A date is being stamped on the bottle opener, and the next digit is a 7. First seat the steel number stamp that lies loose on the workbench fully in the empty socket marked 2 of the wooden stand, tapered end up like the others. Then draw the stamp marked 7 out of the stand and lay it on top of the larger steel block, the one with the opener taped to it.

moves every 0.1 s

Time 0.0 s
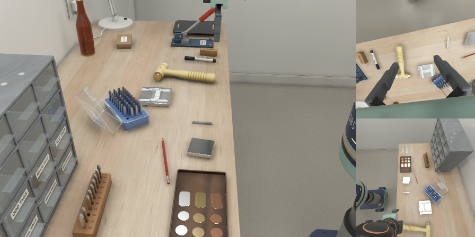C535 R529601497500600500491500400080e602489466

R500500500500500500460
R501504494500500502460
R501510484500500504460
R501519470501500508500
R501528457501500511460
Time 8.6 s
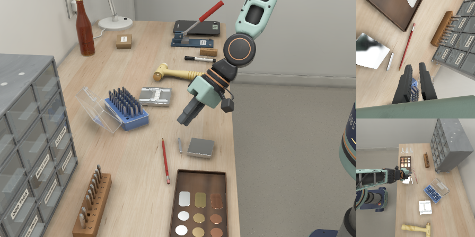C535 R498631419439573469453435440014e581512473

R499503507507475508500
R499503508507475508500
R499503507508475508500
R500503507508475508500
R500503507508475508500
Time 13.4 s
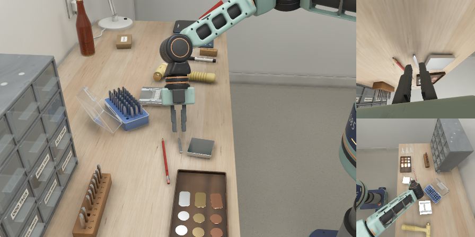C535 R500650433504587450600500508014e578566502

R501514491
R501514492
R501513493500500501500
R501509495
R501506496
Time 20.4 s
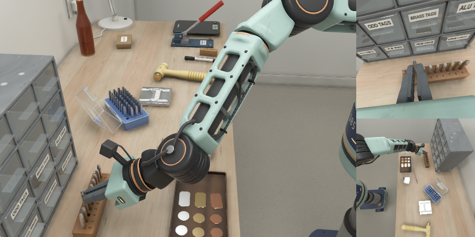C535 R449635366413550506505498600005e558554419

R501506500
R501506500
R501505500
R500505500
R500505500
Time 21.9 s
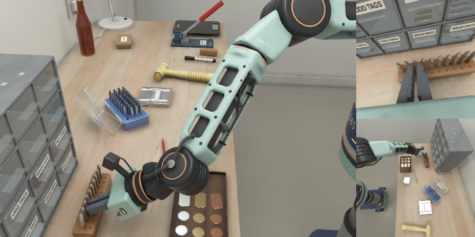C535 R449643366413550505506499600005e557560418

hold
hold
R501500500500500500514
R501500500500500500504
hold
R503499500
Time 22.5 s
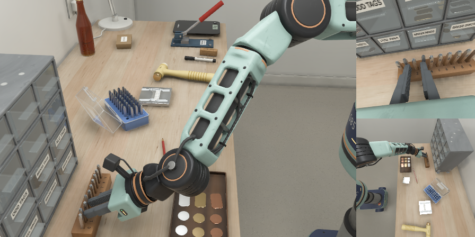C535 R449643366413550505505499600019e557560417

R505497502
R510496507e499490510
R514495515e499484517
R515495527e498482529
R514496538e498480534
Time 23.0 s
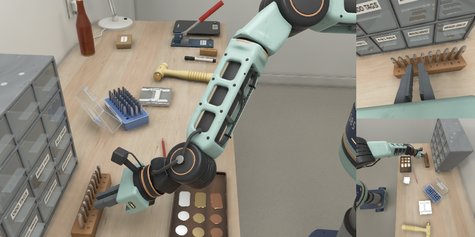C535 R454642370413550505506499600010e557556422

R508498545
R502499543499500500500
R498501534
R495501523
R496501513
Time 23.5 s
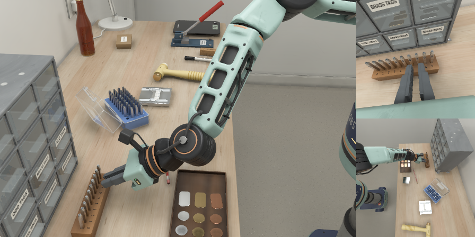C535 R454642384413550505505500600010e556551433

hold
hold
hold
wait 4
R498501500
R496502500
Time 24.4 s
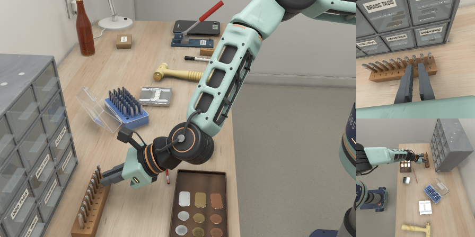C535 R453642385413550505506500600010e556551433

R493502501
R491502501500501499500
R491500501
hold
R497500500
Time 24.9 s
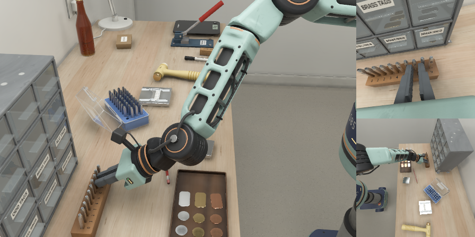C535 R450643385414550506506500600010e556553432

hold
hold
hold
R500500500500500500490
hold
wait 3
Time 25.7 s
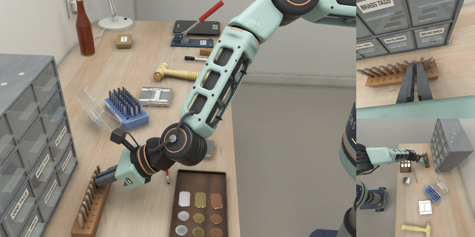C535 R450643385414550506506500600006e556554432

hold
R500498500
R500495500
R501490500
R501486500
R501482500
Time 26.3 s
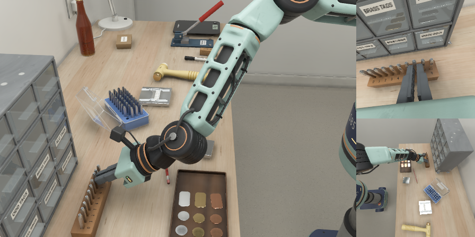C535 R450641385414550505506500600005e556552432

R500480500e503487506
R500481500
R500483501
R500488501
R500493500
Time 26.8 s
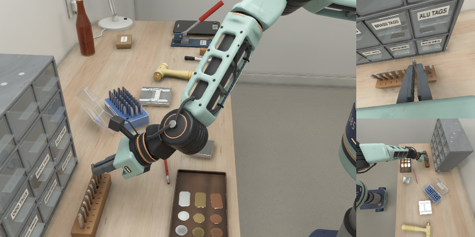C535 R450635385414550506506500600005e557548433

hold
R500498500
hold
hold
hold
R505492501498502498500
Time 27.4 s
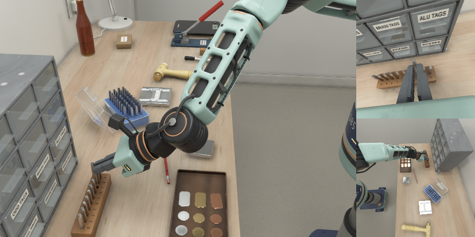C535 R450634385414551506506500600005e557547433

R511484504495505496500
R519474512490509492500
R525468521487513488500
R527467531485515486500
R527469538484516485500e517459537
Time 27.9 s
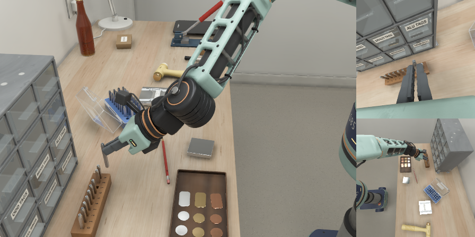C535 R457625391421561509520512597005e561536439

R526474545483516485500e518464543
R525478549483516484500e518470546
R524482553483516484500e519474547
R523486554483516484500e519480548
R521489555483516484500
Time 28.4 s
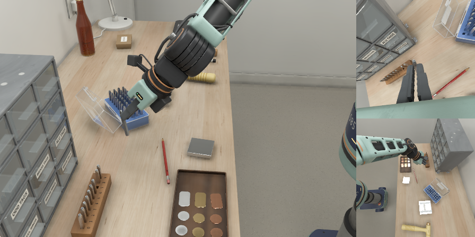C535 R466617410437577509543526586005e567524455

R520492556482516485500
R519495557482516485500
R518498558483516485500e517504553
R517500558483516485500
R517502558483515484500
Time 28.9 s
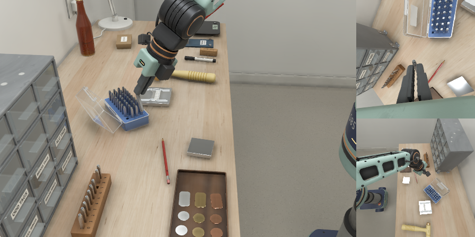C535 R473616432454589501566533568005e574523474

R517504557483515484500
R517506557483515485500
R516509557483516485500
R515511557483516485500e514530543
R515513556483516485500
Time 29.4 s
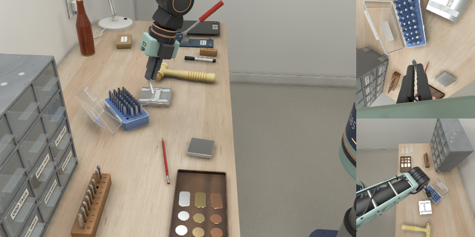C535 R479619453471595488584531545005e580530491

R515516555483516485500
R515519554483516485500
R514522552483516485500
R514525551483516485500
R513529549483516485500
